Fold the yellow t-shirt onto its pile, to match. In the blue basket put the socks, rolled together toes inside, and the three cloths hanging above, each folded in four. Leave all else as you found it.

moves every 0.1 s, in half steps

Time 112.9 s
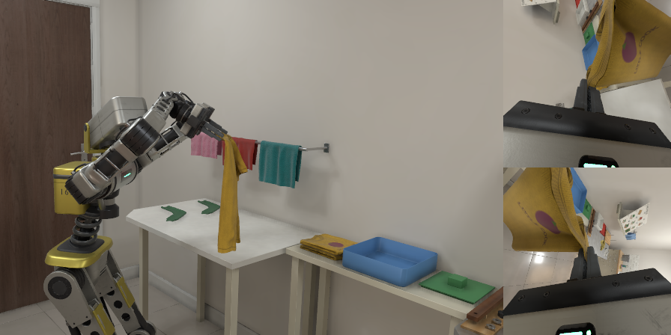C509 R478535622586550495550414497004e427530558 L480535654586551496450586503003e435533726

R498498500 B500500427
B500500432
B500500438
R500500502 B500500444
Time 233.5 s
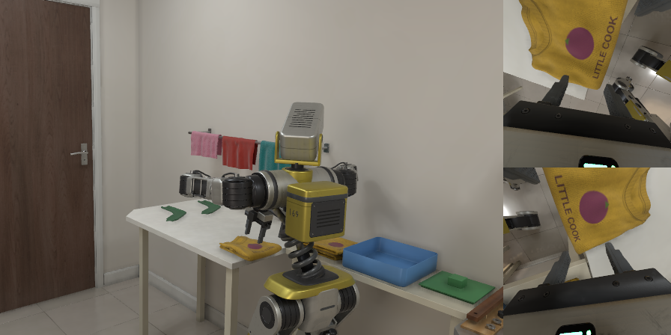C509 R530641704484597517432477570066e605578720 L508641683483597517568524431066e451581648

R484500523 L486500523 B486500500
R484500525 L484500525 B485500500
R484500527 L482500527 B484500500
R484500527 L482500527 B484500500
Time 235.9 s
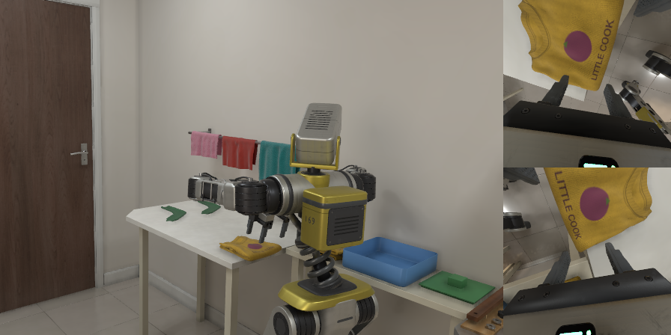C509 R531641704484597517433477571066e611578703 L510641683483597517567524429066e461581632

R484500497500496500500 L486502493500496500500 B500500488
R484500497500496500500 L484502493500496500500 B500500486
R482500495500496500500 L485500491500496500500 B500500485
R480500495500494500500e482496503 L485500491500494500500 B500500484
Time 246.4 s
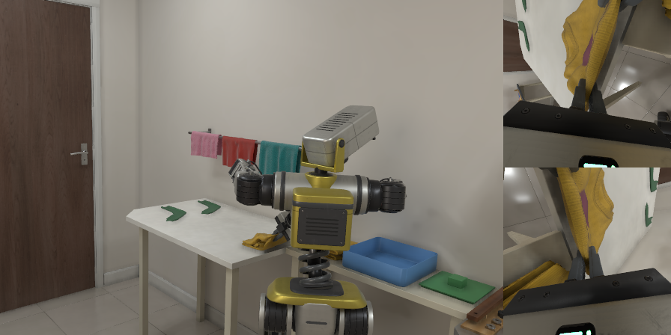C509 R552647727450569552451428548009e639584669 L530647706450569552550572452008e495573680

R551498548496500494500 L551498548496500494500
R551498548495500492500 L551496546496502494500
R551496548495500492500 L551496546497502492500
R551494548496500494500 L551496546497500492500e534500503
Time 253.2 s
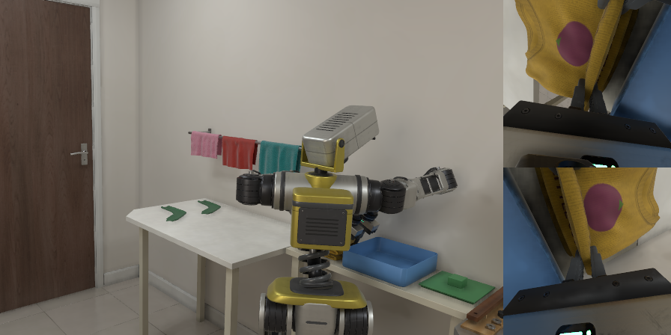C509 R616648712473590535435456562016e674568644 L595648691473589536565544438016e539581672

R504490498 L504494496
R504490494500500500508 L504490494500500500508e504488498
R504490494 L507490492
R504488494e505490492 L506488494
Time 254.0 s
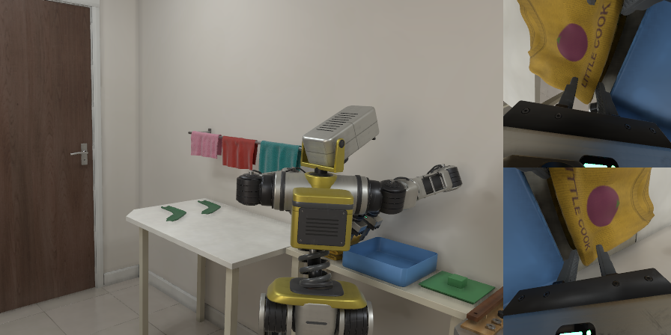C509 R619642709475590535435457563034e677565640 L598642688474590535565543438034e541577671

R509460491494500494500 L509460491494500494500
R504450494491500491500 L506450494491502491500
R496438506487502487500 L496438506485502487500
R485430517481502483500 L483430515481502483500
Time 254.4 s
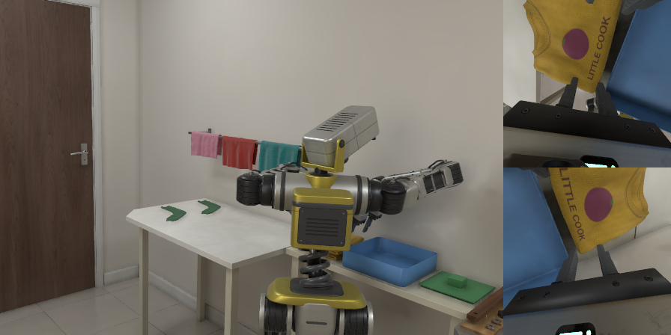C509 R620631708481594529433466566037e676560640 L599631687481594529567534434034e537573673

R474434526479502480500 L474434526479502480500
R468444532479502480500e431454559 L470444532479502480500e436480523
R472460530483502483500 L472460530483500485500
R476474524487502487500 L478474524487500487500
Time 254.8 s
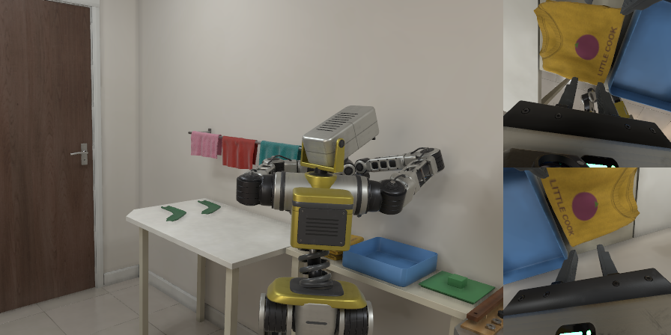C509 R614619714495599516430485570037e663551651 L593619693494599516570515430034e524569678

R487488511490500493500 L489490513
hold
L500500498500500500500
hold
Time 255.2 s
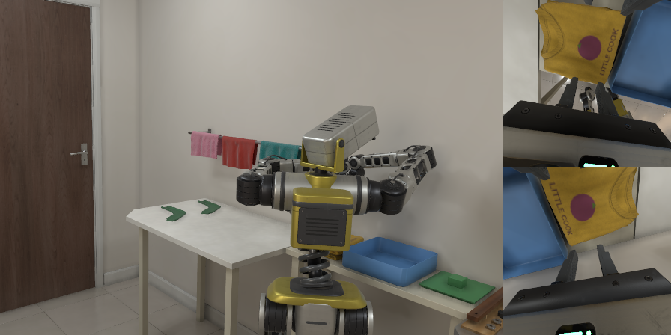C509 R612617716498599511430490571037e659550654 L591618694498599512570510429034e521569679

hold
hold
hold
R496502498502508500500 L492502503500498498500
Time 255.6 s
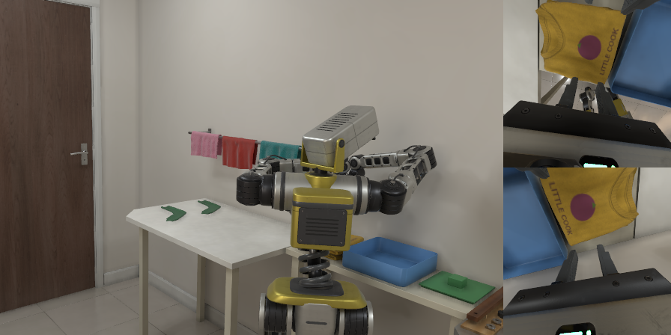C509 R612618716498599512430490571037e659550654 L591618694498599512570510430034e521569679

R492504493500518502500 L480504505502494498500
R489506487500526506500 L469506506504492496500
R487506483499532508500 L463506507504490496500
R487506483499534508500e502492494 L459506509504488496500
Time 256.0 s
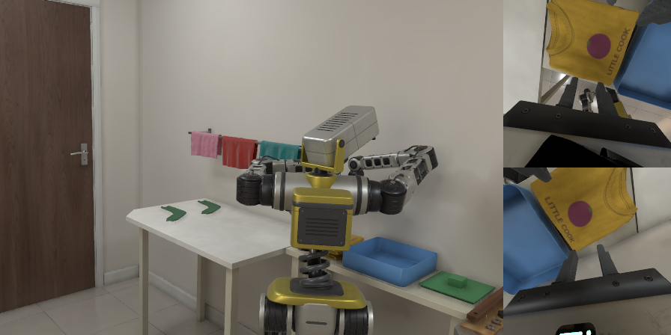C509 R610619713496599512444488582037e660550654 L585619696500599515574510434034e514570680

R487506483499534508500 L457506509504488496500
R485508483500536506500 L457506507504488496500
R487508483500536506500 L459506507504488494500
R487506483499534508500 L459508509506488494500
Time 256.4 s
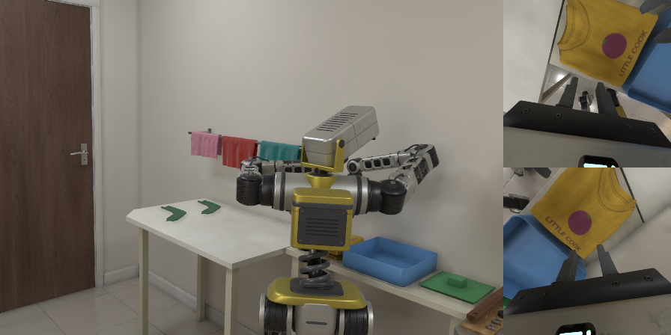C509 R607620709494599513471485595037e660549653 L575620698502598519581509442034e504572681

R487506483499534508497 L459508509506488496500
R487508485499536508500 L459506507504488496500
R487508483499536508500e498490498 L459506509504488496500e456498495
R485506483499534508500 L459506509504488496500
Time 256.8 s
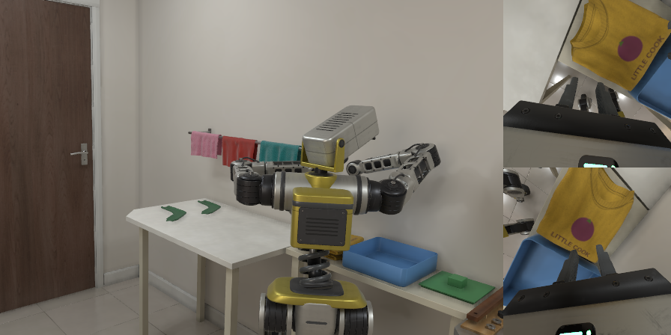C509 R604622706492599515497485599034e661548652 L566622699503597523586509450034e494573680

R485506483499534508500 L459506509504488496500
R487508483499536508500 L457508507504490496500
R487508483498536506500 L457508507504490494497
R487506485500534506500 L459506509506488494500
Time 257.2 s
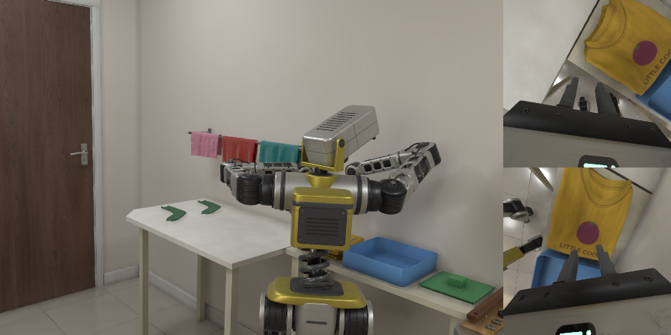C509 R601623702491598517524486596034e661546651 L557623701505596527590507457031e485574678

R487506485499534508500e496490498 L459506509506488496500
R487506483499536508500 L459506509504488496500
R487506483499536508500 L457506509504488496500
R487508483499534508500 L457506509504488496500
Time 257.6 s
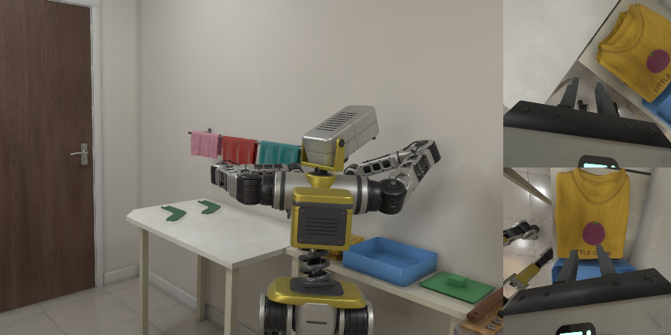C509 R599625699490598519549488587034e660545651 L548624703505595531594506466031e476575675

R487508483499534508500e502504500 L459506507504488496500
R487508483499534508500e504512502 L459506507506488494500
R487506483499536508497e502510502 L457506509506488494500
R487506485500536506500 L457508509504488496500
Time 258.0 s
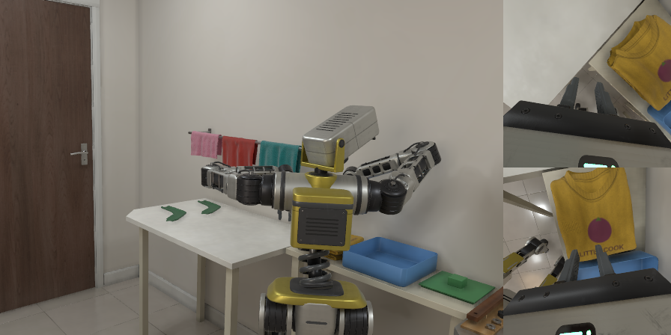C509 R596626695490597521570492571031e661546651 L539626704505593535597504475031e467577671

R487506485500534506500 L459506509504488496500
R487508483499534508500 L459506507504488496500e466498477
R487508483499536508500 L459506507506488496500
R489506485499532508500 L461506507506490496500
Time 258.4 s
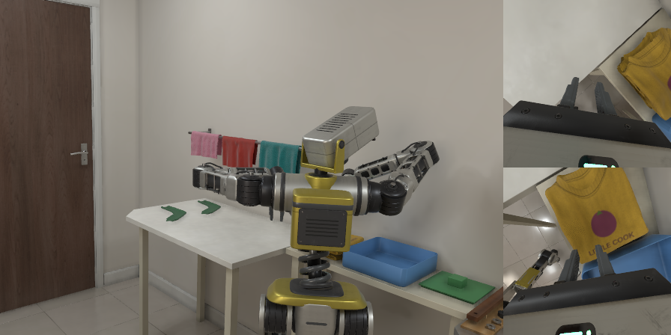C509 R593628691491597524586496551031e659546652 L531627706505592539599502483031e460577666

R489504487500528506500e492490505 L465506507504490496500
R493504489500524506500e490492505 L471504506502492496500
R495504492500518504500 L480504505502494498500
L488502503
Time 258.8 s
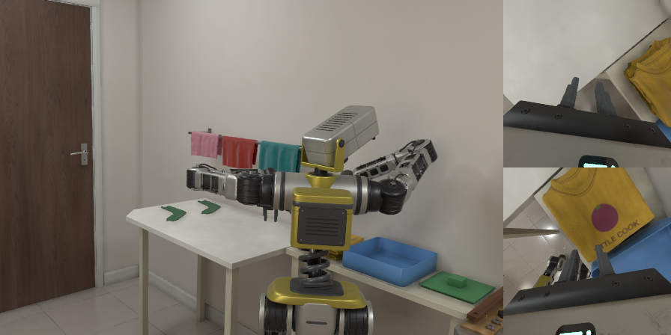C509 R592629689491596525593499537031e658544653 L525628707505591542599500489031e455578662

hold
R500500500500500500500
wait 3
B500500503
B500500508
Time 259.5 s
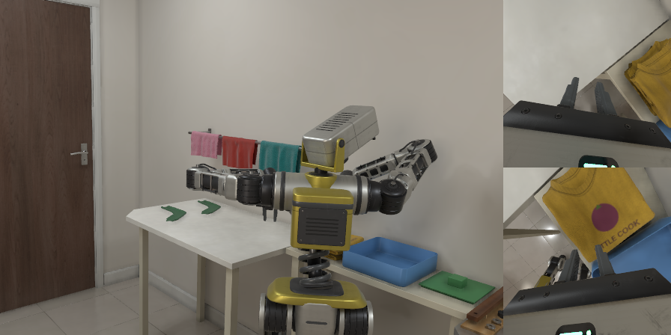C509 R592629689491596525593499537031e657544653 L525628707504591542599500489031e454578661

B500500514
B500500520
R498500500 B500500527
B500500533
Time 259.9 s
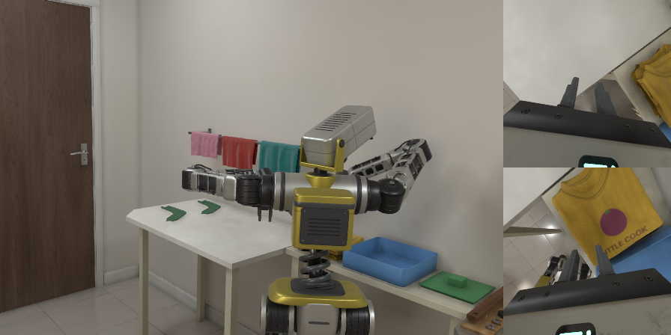C509 R586629691489596524591499542031e654544658 L518628705502591542600500495031e450578655

L498500498 B500500538
B500500542
B500500548
B500500553
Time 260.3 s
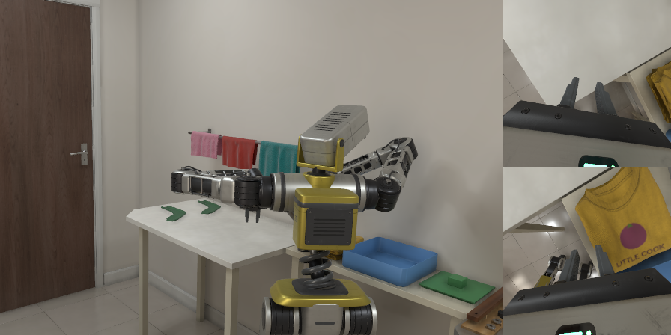C509 R573629694486596523585499553031e644544670 L504628699497591542600500507031e443578641

R498500500 B500500558
B500500562
B500500566
B500500570
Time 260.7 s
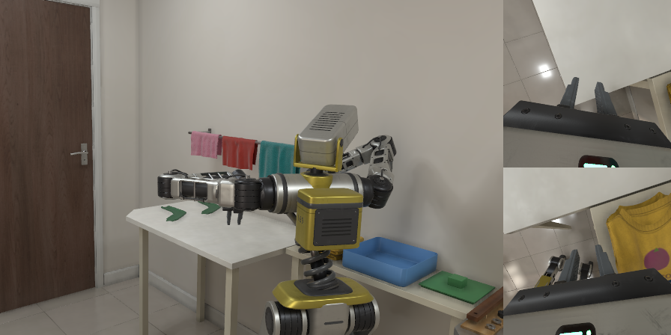C509 R553629694483596520574499568031e628544684 L485628687489591540597500525031e436578619

L498500500 B500500574
B500500577
B500500579
B500500581
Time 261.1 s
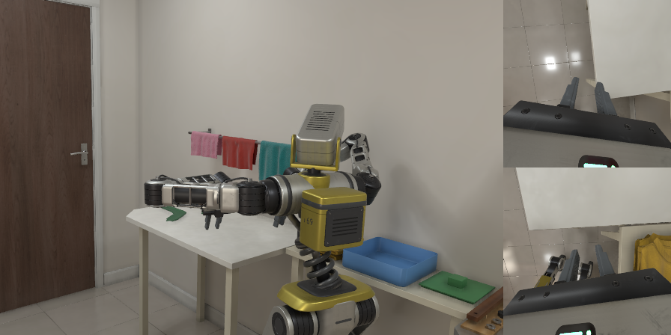C509 R533629691479596516559499581031e605544697 L467628670481591538590500544031e432578590

B500500583
B500500585
B500500586
B500500587
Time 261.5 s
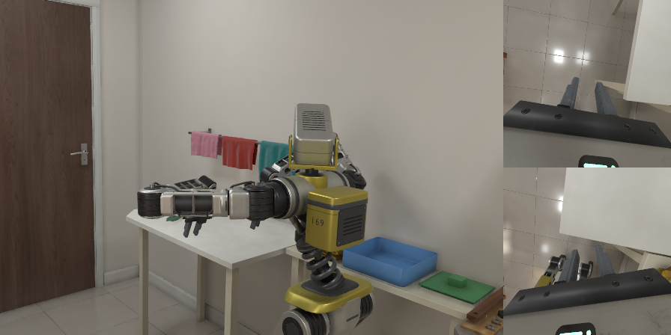C509 R506629680475596510534499594031e577544705 L449628642472591531574500567031e436578558

B500500587
B500500587
B500500586
B500500586
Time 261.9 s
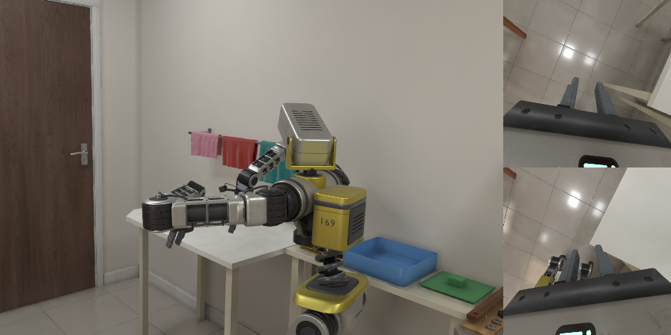C509 R485629663474596503509499600031e547544706 L439628611465591523554500584031e449578528

B500500584
B500500582
B500500580
B500500577
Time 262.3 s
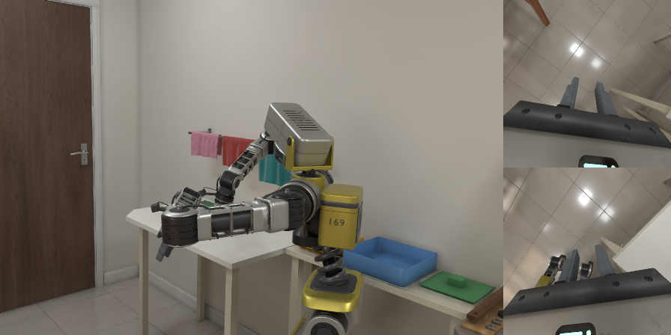C509 R469629643474596496484499599031e519544699 L438628581460591513532500595031e468578502

B500500574
B500500571
B500500568
B500500563
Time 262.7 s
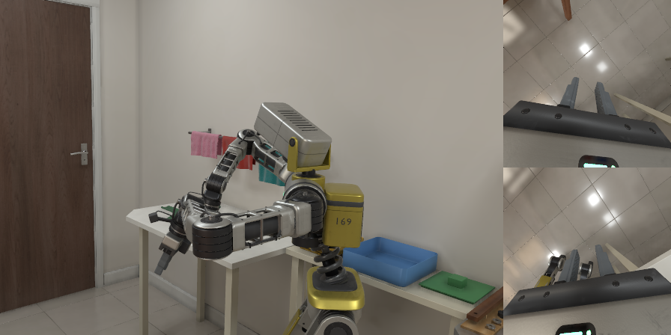C509 R460629622475596491463499593031e496544688 L442628556458591504511500599031e488578485

B500500559
L500500502 B500500554
B500500549
B500500544
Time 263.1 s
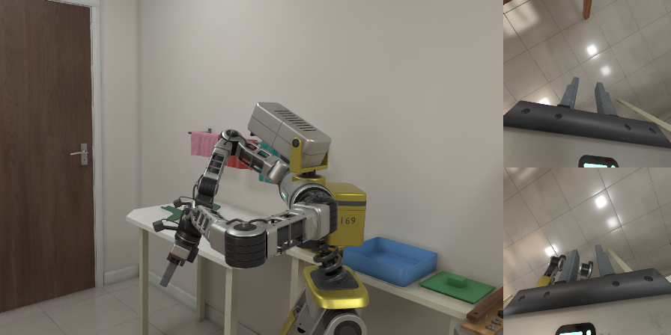C509 R456629606477596487449499586031e481544677 L450628537458591498495500600031e506578475

B500500539
B500500533
R500500502 B500500528
B500500522
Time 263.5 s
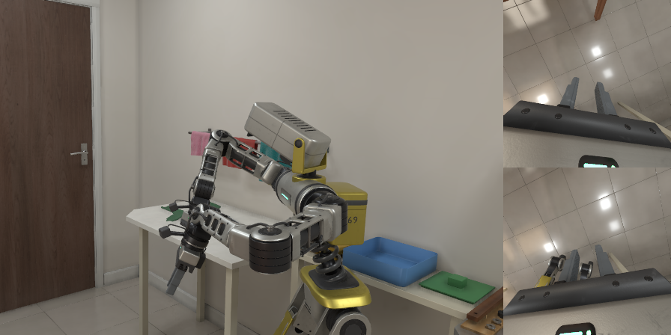C509 R455629595478596485440499580031e473544668 L456628526459591493485500599031e519578470

L500500502 B500500516
B500500510
hold
B504500497
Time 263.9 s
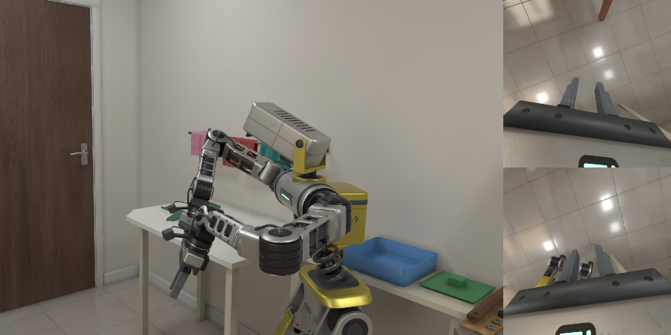C509 R455629592479596484437499578031e470544665 L458628523459591492481500598031e523578469

B510500490
B518500483
B525499476
R498500502 L498502502 B532499469
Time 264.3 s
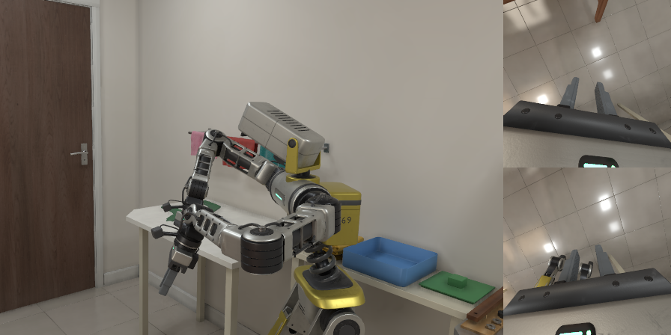C509 R450629594478596485440499580031e467544668 L450628525459591493485500599031e510578469

B539499463
B545499457
R500502500 B551498451
L498500500 B556497446
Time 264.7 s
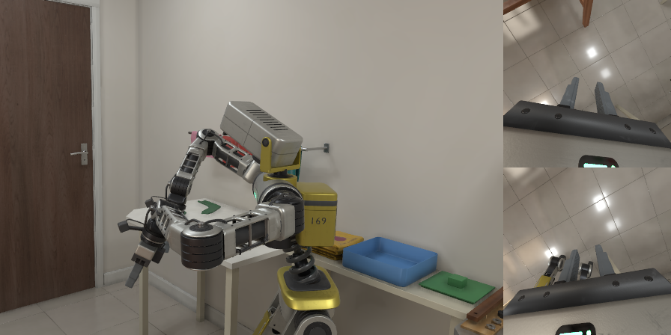C509 R432628606476596488452499587031e459544676 L423628537458591499498500600031e477578473

L498500502 B560496442
B564496438
R500500502 B567496435
B570496433
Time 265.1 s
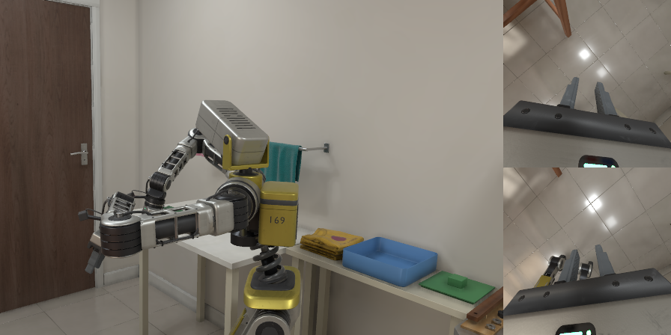C509 R410629625474596492468499595031e450544689 L388628560459591507517500599031e430578487

B572495431
B573495429
L500500502500502500500 B573495429
B572496430
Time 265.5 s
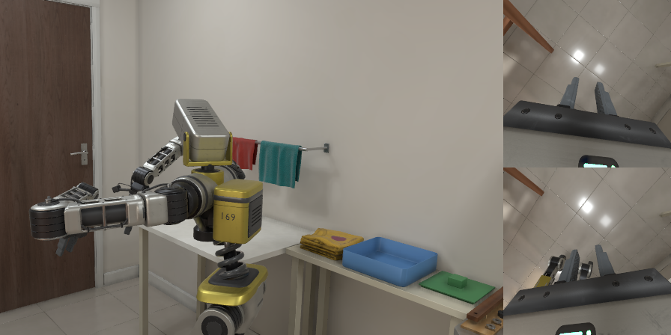C509 R389629652474596498489499599031e442544706 L355628592461591515537500593031e380578512

B571496431
B570496433
B567496435
B564496439
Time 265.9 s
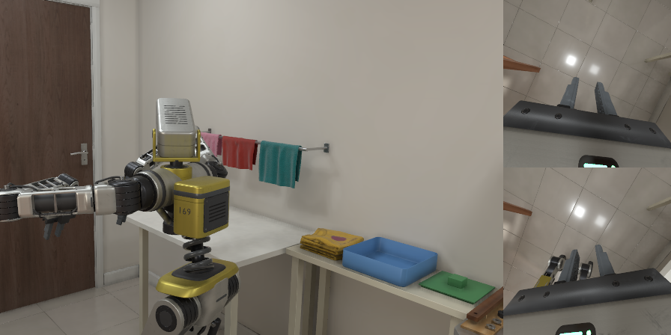C509 R375629680474596503509499600031e438544723 L329628629465591523555500583031e338578545

B559496443
B555497447
B549498452
L500498498 B544499458
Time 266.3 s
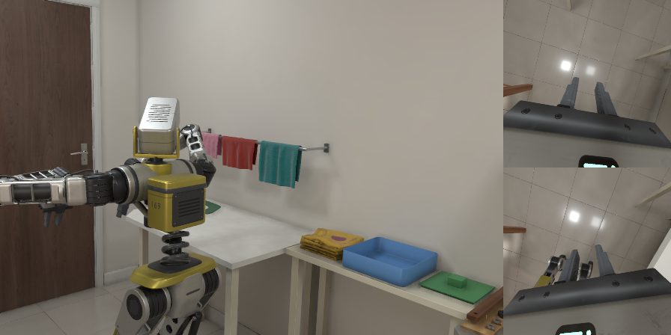C509 R368629705474596507525500597031e437544737 L315628662469591528568500573031e310578578

R500500498 B537499464
B531499470
B524499477
B516500484
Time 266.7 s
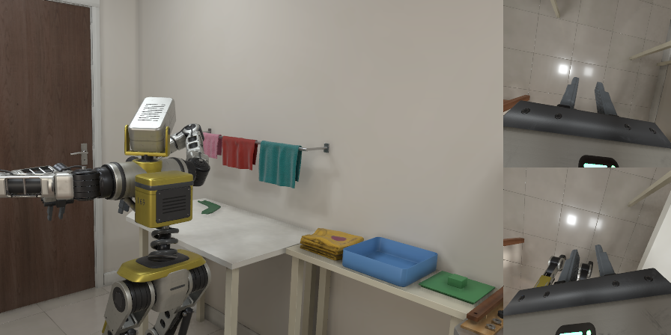C509 R366629720475596509534500594031e437544745 L309628682472591531574500567031e297578598

R498498498 L500500496502498500500 B509500491
B504500497
L500500498500500500500 B506500500
B514500501
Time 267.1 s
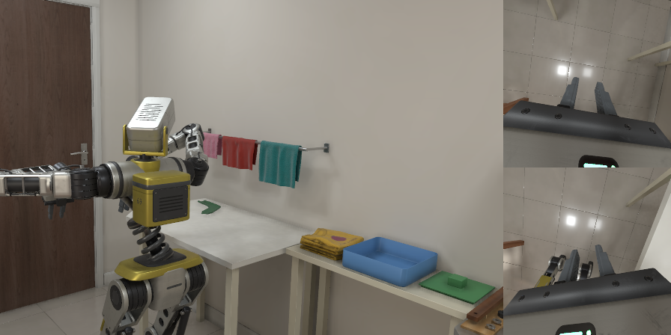C509 R365628722475596510535499594031e437544747 L308628685472591532575500566031e294578601

R500502502 B523500500
B531500500
B538500500
B545500500
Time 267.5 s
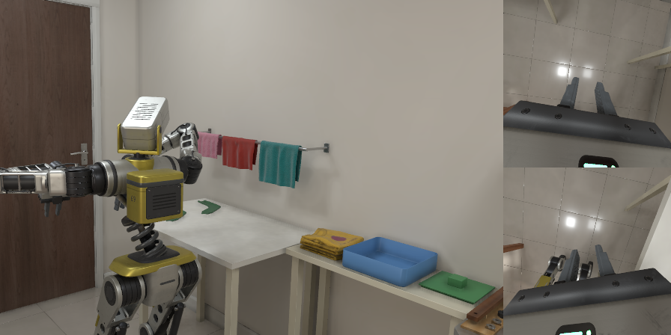C509 R357628731475596510535499594031e428544756 L299628694472591531575500566031e286578610

B551500500
B557500500
B561500500
B565500500
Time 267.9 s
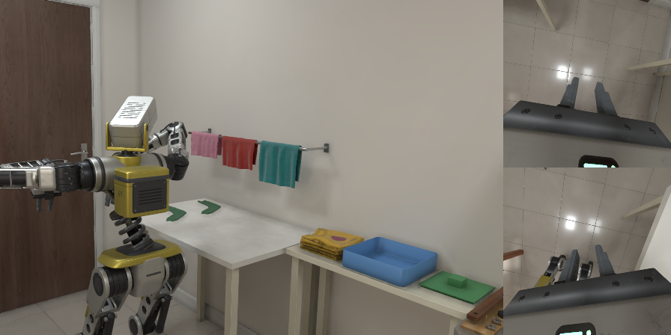C509 R340629748475596510535499594031e412544773 L283628711472591531575500566031e269578627

B568500500
B571500500
B572500500
B572500500
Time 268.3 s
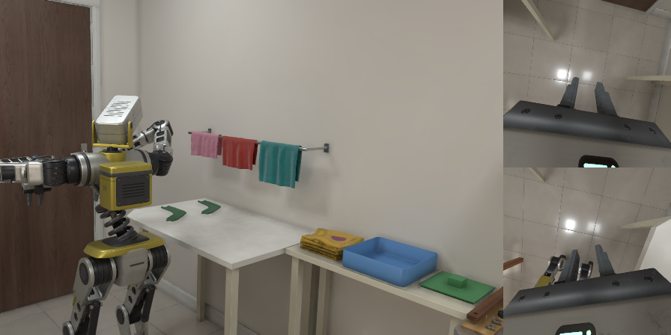C509 R322629767475596510535499594031e391544794 L264628729472591531575500566031e248578649

B572500500
B571500500
B568500500
B565500500
